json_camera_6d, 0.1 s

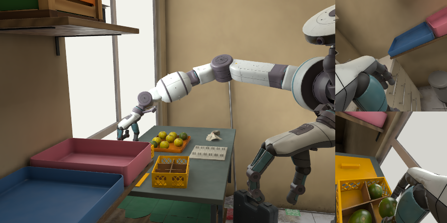R -206 172 1622, 1 99 17, -87 9 -48, 29, tips 23 24 153, 22 90 155, 9 56 79. L 226 172 659, -18 97 15, 97 15 21, 59, tips 21 -18 154, 34 -97 155, 9 -98 155. Base. Camera 574, -2 -98 -19
{"right": {"position": [-0.206, 0.172, 1.622], "rotation": [0.490, 0.146, -0.859, -0.872, 0.089, -0.482], "gripper": 0.029, "thumb": [0.023, 0.024, 0.153], "index": [0.022, 0.090, 0.155], "middle": [0.009, 0.056, 0.079]}, "left": {"position": [0.226, 0.172, 0.659], "rotation": [-0.184, -0.181, 0.966, 0.965, 0.151, 0.212], "gripper": 0.059, "thumb": [0.021, -0.018, 0.154], "index": [0.034, -0.097, 0.155], "middle": [0.009, -0.098, 0.155]}, "base": [0.000, 0.000, 0.000]}

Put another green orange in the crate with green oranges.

{"right": {"position": [-0.206, 0.185, 1.624], "rotation": [0.493, 0.149, -0.857, -0.870, 0.088, -0.485], "gripper": 0.014, "thumb": [0.023, 0.034, 0.152], "index": [0.023, 0.082, 0.154], "middle": [0.009, 0.056, 0.079]}, "left": {"position": [0.226, 0.172, 0.659], "rotation": [-0.184, -0.181, 0.966, 0.966, 0.151, 0.212], "gripper": 0.060, "thumb": [0.021, -0.018, 0.154], "index": [0.034, -0.098, 0.155], "middle": [0.009, -0.098, 0.155]}, "base": [0.000, 0.000, 0.000]}
